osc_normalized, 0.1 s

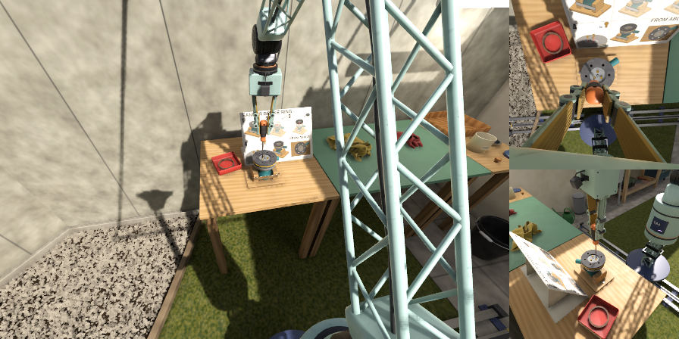R 828 10 313, 0 0 -100, -20 -98 0, 31. Base. Camera 62 195 778, 73 -14 -67, -19 -98 0

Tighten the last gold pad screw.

[0.003, -0.006, 0.005, -0.005, 0.001, 0.233, 0.99, 0.000, 0.000, 0.000]
